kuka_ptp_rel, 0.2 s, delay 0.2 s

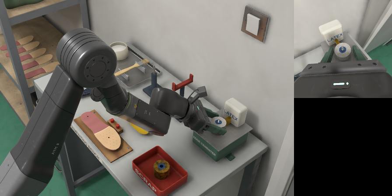R joints 31 47 93 -121 23 -42, 630 -387 104, 47 -67 -57, -82 -58 0, 62. Torso joints 444. Base. Camera -232 -529 953, 69 31 -66, 41 -91 -1

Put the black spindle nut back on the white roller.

PTP_REL {A1 -3.11, A2 -1.66, A3 -1.44, A4 24.47, A5 -0.72, A6 -22.10}
GRIP(59.4)
